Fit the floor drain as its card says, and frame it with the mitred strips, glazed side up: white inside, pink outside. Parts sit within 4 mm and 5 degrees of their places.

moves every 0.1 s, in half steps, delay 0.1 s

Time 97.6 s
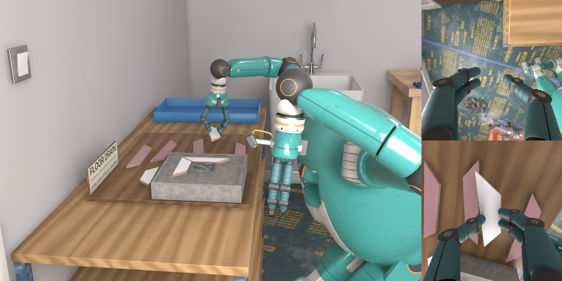C518 R498631687487599508597511520022t500480645i512519647m488519647e573581717 L533606473488599490523513597039t500529645i512472647m488472647e598583448

R441468398507462513500
R448474392503462508500
R456480389500462506500
R462484385500462504500
R470488384500462502500e399506457
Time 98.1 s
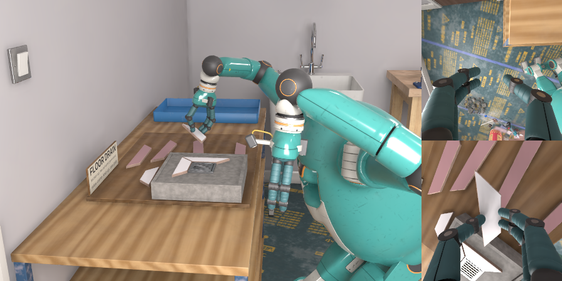C518 R484623659475597505582519553022t500480645i512519647m488519647e547583713 L533606473488599490523513597039t500529645i512472647m488472647e598583448

R478490380500462502500
R491490379500462502500
R499494380500460502500
R506498380500460500500
R517500379500458494500
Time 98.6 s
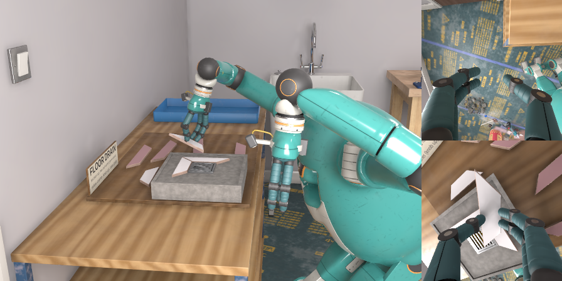C518 R481621626473596496557519580022t500480645i512519647m488519647e520585698 L533606473488599490523513597039t500529645i512472647m488472647e598583448

R528504382505454486500e428498409
R536510388509454481500e435496401
R533516404510458477500
R522520421512464477500
R508520446509474483500
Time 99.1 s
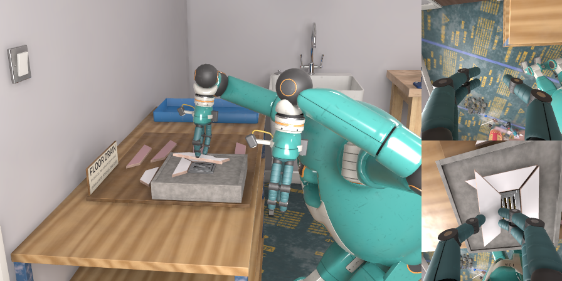C518 R489624597491600496523506597022t500480645i512519647m488519647e502585673 L533606473488599490523513597039t500529645i512472647m488472647e598582448

R500518466505486488500e487496459
R497516482503494492500e497488482
R499512492502496496500e501488490
Re500498498
hold
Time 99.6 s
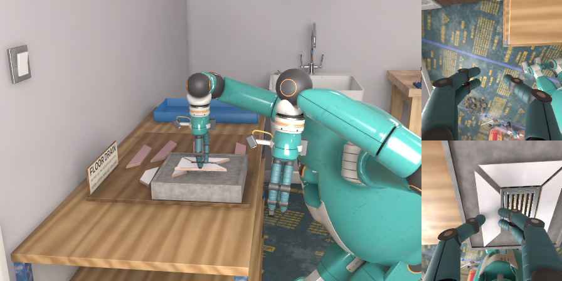C518 R489628590500600500513500599022t500480645i512519647m488519647e498585662 L533606473488599490523513597039t500529645i512472647m488472647e598583448

R500498500
hold
R498502500
R492512501
R488522503
R492524503
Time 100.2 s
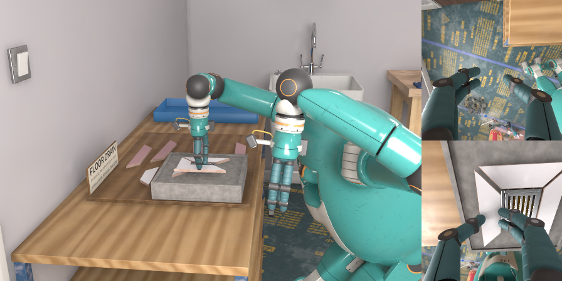C518 R488630590500600500513500599022t500480645i512519647m488519647e498585662 L533606473488599490523513597039t500529645i512472647m488472647e598583448

R498520502
R500514500
R500510500
R500506500
hold
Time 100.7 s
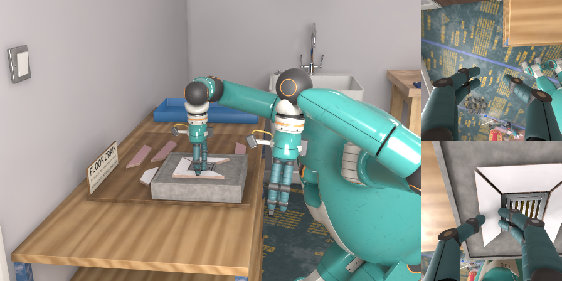C518 R487634590500600500513500599022t500480645i512519647m488519647e497588663 L533606473488599490523513597039t500529645i512472647m488472647e598583448

hold
Rt500515494
Rt500511496i500492497m500491497
R500498500t500502499i500499499m500498499
R500496500t500497500i500503500m500503500
Rt500496500i500504500m500504500
Rt500495500m500504500
Rt500497500
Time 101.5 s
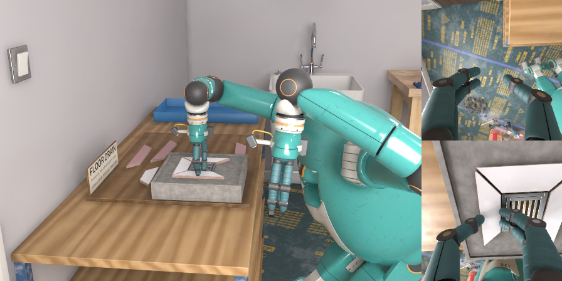C518 R487634590500600500513500599027t500478645i512522647m488521647e497588662 L533606473488599490523513597039t500529645i512472647m488472647e598583448

Rt500499500
R500498500t500496500i500504500m500504500
R500486500t500488500i500512500m500512500
R498472502498504502500t500480500i500520500m500520500
R487462509493514512500t500481500i500519500m500520500
R475460518486526523500
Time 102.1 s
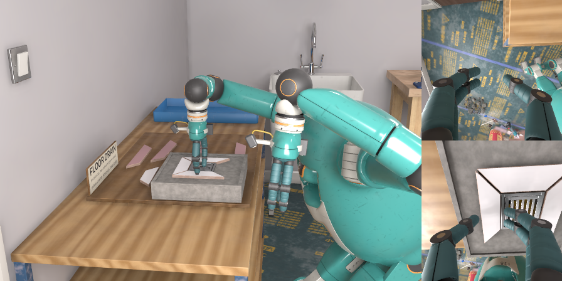C518 R487631590500600500514501599050t500466646i512533647m488533647e497587663 L533606473488599490523513597039t500529645i512472647m488472647e598583448

R460468529480542531500
R447476538478554531500
R437486542478560523500
R429494543479564515500i500501500
R425500547481568507500e514504527
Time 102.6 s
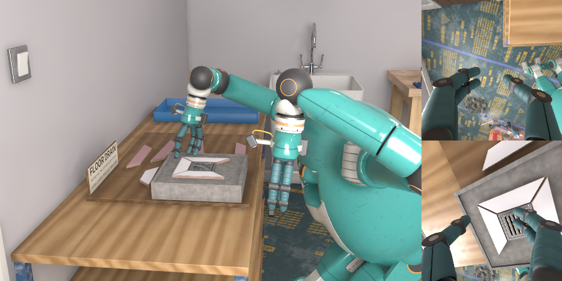C518 R475623598474596488549524584075t500453645i512545647m488546647e503584676 L533606473488599490523513597039t500529645i512472647m488472647e598583448

R425504547482570499500e509502517
R425510545482568495500e502506506
R425518545485568491500e496512500
R427528543489564479500e483514479
R433534537496558468500
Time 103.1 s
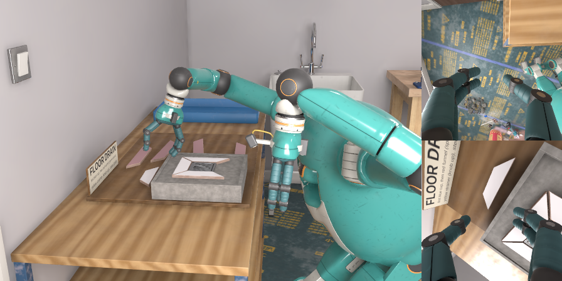C518 R454625611469595492589532533076t500453645i512546647m488546647e505586679 L533606473488599490523513597039t500529645i512472647m488472647e598583448

R446540528501548464500
R458544521502538466500
R473540514504524474500
R485534509503512484500
R494524504500506494500
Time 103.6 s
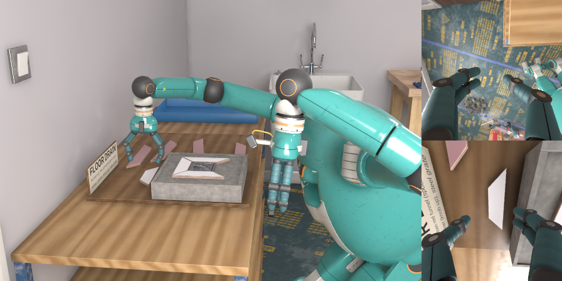C518 R441636618497600499600503493076t500453645i512546647m488546647e498591666 L533606473488599490523513597039t500529645i512472647m488472647e598582448

R496518502500502498500
hold
hold
hold
R502516504500502500500
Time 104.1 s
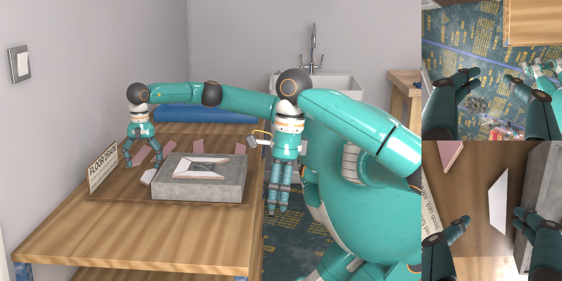C518 R440640619500600500600500491076t500453645i512546647m488546647e497593665 L533606473488599490523513597039t500529645i512472647m488472647e598582448

R500534506
R500538506
R500528502
R500520500
R500512500
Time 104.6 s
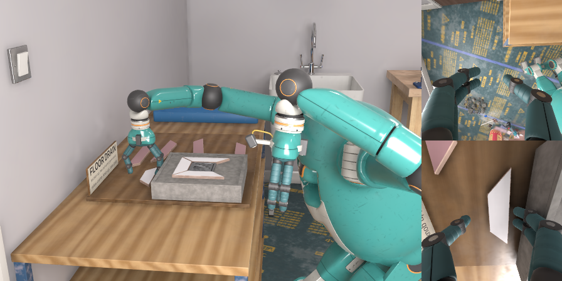C518 R440646620500600500599500490076t500453645i512546647m488546647e497596666 L533606473488599490523513597039t500529645i512472647m488472647e598582448

R500508500
hold
hold
hold
R492500501
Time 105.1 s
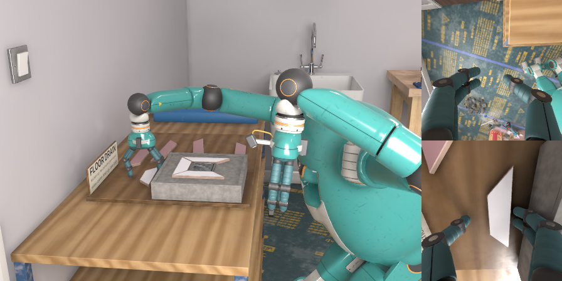C518 R440648620500600500599500490076t500453645i512546647m488546647e497597667 L533606473488599490523513597039t500529645i512472647m488472647e598582448

R486500501
R484500501
R486496501
R492486501
R500478500
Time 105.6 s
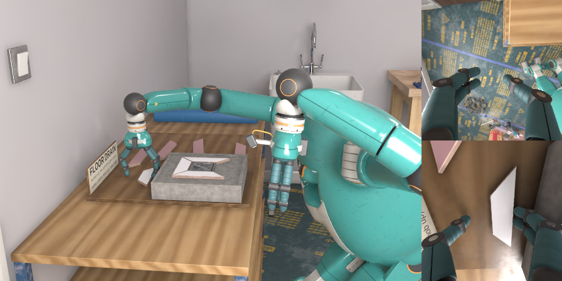C518 R437648620500600500599500490076t500453645i512546647m488546647e496597664 L533606473488599490523513597039t500529645i512472647m488472647e598582448

R502482500
hold
hold
hold
R506496498t500508500i500492500m500492500
R512492499t500512500i500489500m500489500
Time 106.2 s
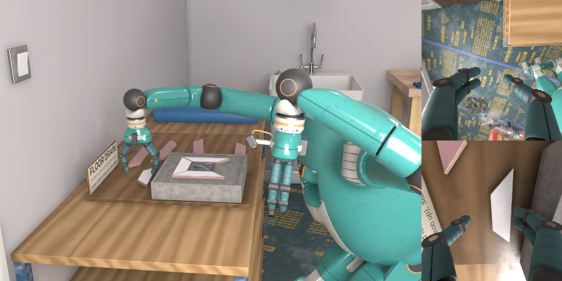C518 R437645620500600500599500490076t500453645i512546647m488546647e496595664 L533606473488599490523513597039t500529645i512472647m488472647e598582448

R516488499t500512500i500488500m500488500
R514488499t500512500i500488500m500488500
R512490497t500512500i500488500m500488500
R510492497t500507500i500492500m500492500
R508494499t500505499i500496499m500496499
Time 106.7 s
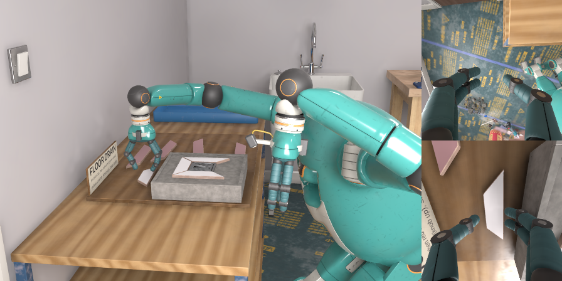C518 R441642620500600500599500490041t500471646i512529647m488529647e497594666 L533606473488599490523513597039t500529645i512472647m488472647e598582448

R506496500t500503500i500496500m500496500
R504498500t500504499i500496499m500496499
Rt500509497i500493498m500493498
Rt500502500i500498500m500498500
Rt500506499i500495499m500495499
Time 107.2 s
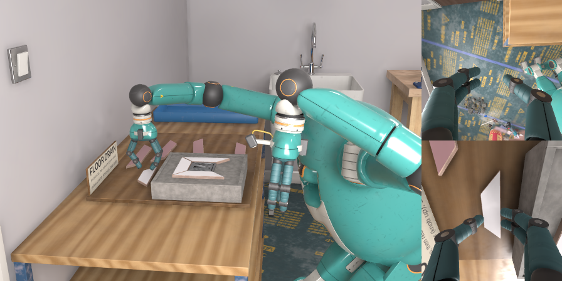C518 R442641620500600500599500490026t500479644i512522646m488522646e497594667 L533606473488599490523513597039t500529645i512472647m488472647e598582448

R500502500t500499501i500500501m500500501
R500512498t500497501i500501501m500501501
R502522498
R500524498
R500520500i500501500
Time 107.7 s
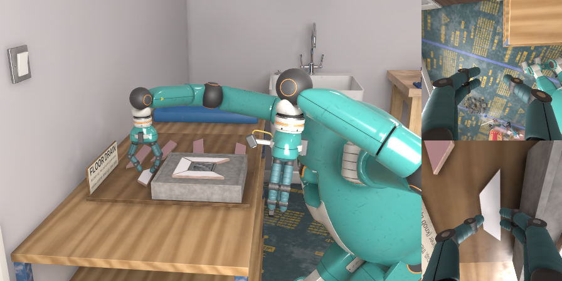C518 R442644619500600500599500490028t500477645i512522647m488522647e497595667 L533606473488599490523513597039t500529645i512472647m488472647e598582448

R500514500
R500510500
hold
R500502500
hold
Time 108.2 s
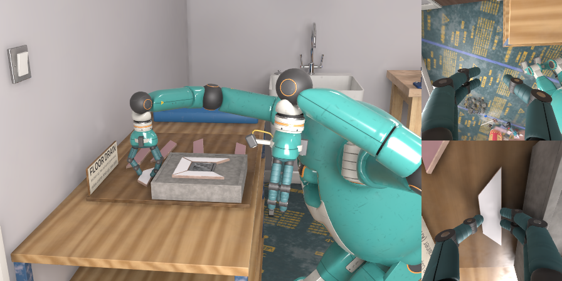C518 R442647619500600500599500490029t500477645i512523647m488522647e497596668 L533606473488599490523513597039t500529645i512472647m488472647e598582448

hold
Rt500504500i500495500m500494500
hold
Rt500504500i500495500
Rt500504501i500495500m500494500
Rt500502499i500498499m500497499
Rt500507497i500494497m500493497
Rt500513495i500489496m500489496
Rt500515494i500488496m500487495
hold
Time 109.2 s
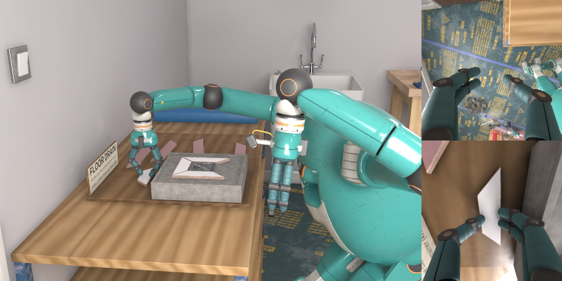C518 R442647619500600500599500490022t500480645i512518647m488518647e497596668 L533606473488599490523513597039t500529645i512472647m488472647e598582448

hold
R500492500
R500480500
R502462500500500504500
R510448499499500508500
R530432494496500522500
R555424488493500536500e543456569
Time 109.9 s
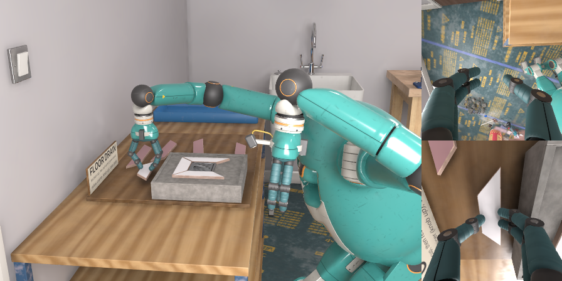C518 R443640619497600500599503490022t500480645i512518647m488518647e498593669 L533606473488599490523513597039t500529645i512472647m488472647e598582448

R579428484491502541500
R598442479490502533500
R606458473491500517500
R608472472
R608482470497500492500
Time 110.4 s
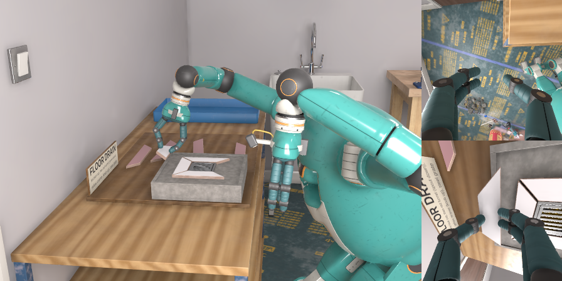C518 R464623614469595492594530487022t500480645i512518647m488518647e510584685 L533606473488599490523513597039t500529645i512472647m488472647e598583448

R609490468499502484500
R608500470504502474500e490482477
R604508471508500467500e484482469
R588516476510500467500
R567522483510500471500
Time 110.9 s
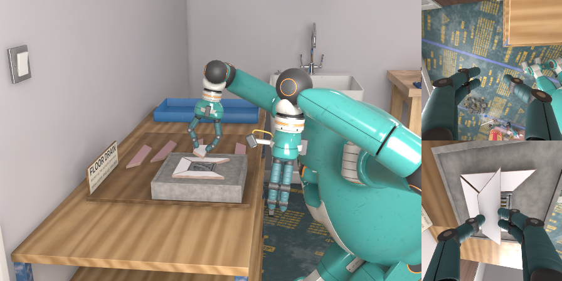C518 R493622606484598494598515486022t500480645i512518647m488518647e509579682 L533606473488599490523513597039t500529645i512472647m488472647e598582448

R543522489508500478500
R527520494505500488500
R514516497502500494500
R506514498
hold
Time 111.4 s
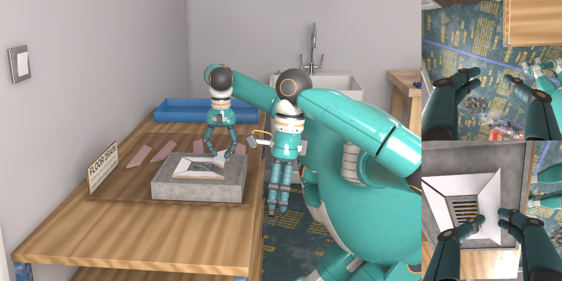C518 R505627604499600500599501486022t500480645i512518647m488518647e506580677 L533606473488599490523513597039t500529645i512472647m488472647e598583448

hold
hold
R500512494
R503524488
R503526490
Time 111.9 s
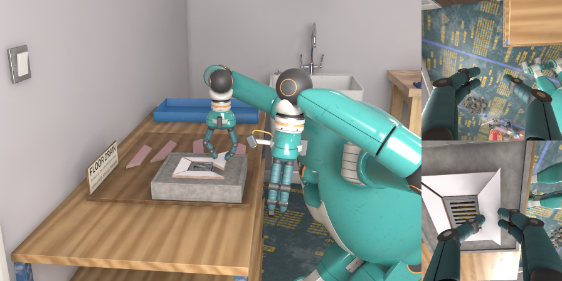C518 R505629603500600500599500486022t500480645i512518647m488518647e505581677 L533606473488599490523513597039t500529645i512472647m488472647e598583448

R500522496
R500516500
R500510502
R500504500
R500502500
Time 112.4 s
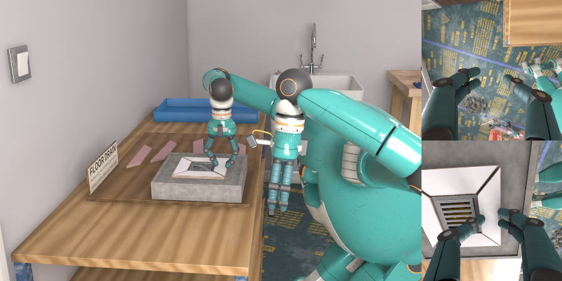C518 R505634602500600500599500486022t500480645i512518647m488518647e504583676 L533606473488599490523513597039t500529645i512472647m488472647e598583448

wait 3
Rt500511496i500492497m500491497
R500498500t500503499i500499499m500499499
Rt500497500i500504500m500504500
Rt500496500m500505500
Ri500504500
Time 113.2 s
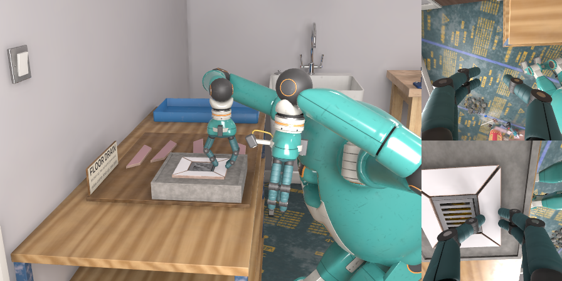C518 R505634602500600500599500486024t500479645i512520647m488520647e504584676 L533606473488599490523513597039t500529645i512472647m488472647e598583448

Rm500502500
hold
hold
hold
R500498500
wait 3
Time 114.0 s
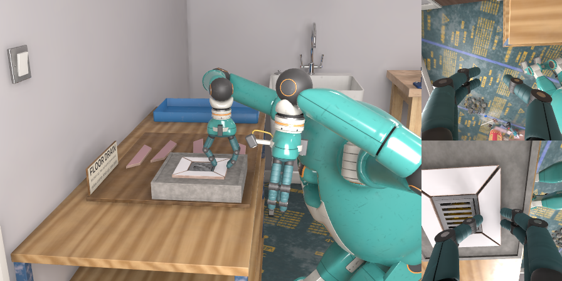C518 R505634602500600500599500486030t500476645i512523647m488523647e504583676 L533606473488599490523513597039t500529645i512472647m488472647e598583448

R500486500
R496472504
R475472520497500508500
R449480540493502516500
R429488565492502524500
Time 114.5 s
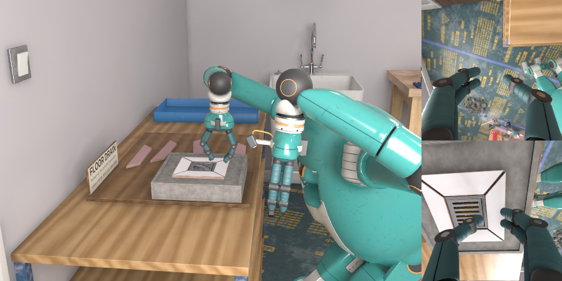C518 R501629605496600498599504486030t500476645i512523647m488523647e505582678 L533606473488599490523513597039t500529645i512472647m488472647e598583448

R418492580494502530500
R419496591498504528500e563504575
R427500595502504522500
R448502605505504512500
R470504614508504507500
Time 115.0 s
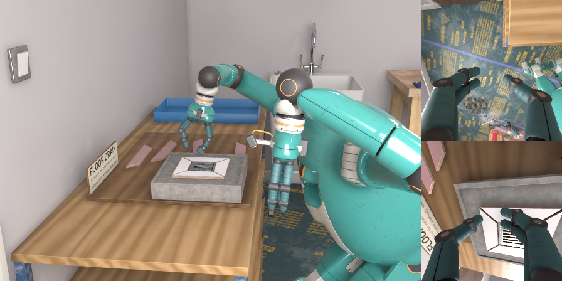C518 R481628628474597496595525483030t500476645i512523647m488523647e520584697 L533606473488599490523513597039t500529645i512472647m488472647e598583448

R468508614510504505500
R456510609510504505500
R444514604508504503500
R437518602506504498500
R433524599503504486500
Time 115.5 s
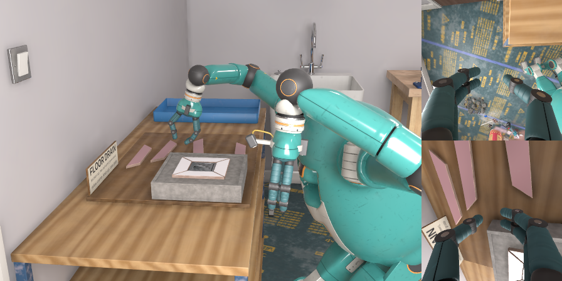C518 R469631658471596504594529482030t500476645i512523647m488523647e535586709 L533606473488599490523513597039t500529645i512472647m488472647e598583448

R433530596500504476500
R442536580496502470500e456510477
R453538563492500469500
R469532540494500475500
R484530523497502486500
